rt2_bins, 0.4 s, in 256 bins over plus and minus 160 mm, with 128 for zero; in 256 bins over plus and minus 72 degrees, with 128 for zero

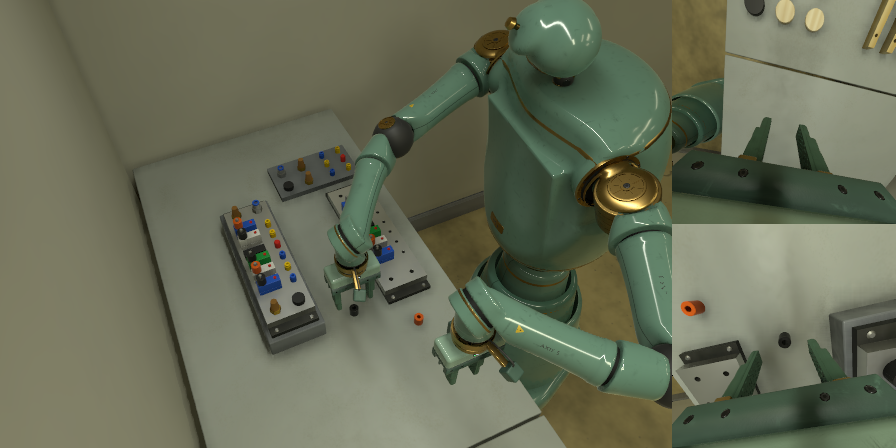R 539 80 863, -1 0 -100, 99 11 -1, 64. L 425 367 982, 0 0 -100, 99 11 0, 36. Camera 722 759 1920, -15 -64 -75, -96 28 -5

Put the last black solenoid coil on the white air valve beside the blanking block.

0 128 129 119 128 128 128 106 128 128 128 128 128 128 172
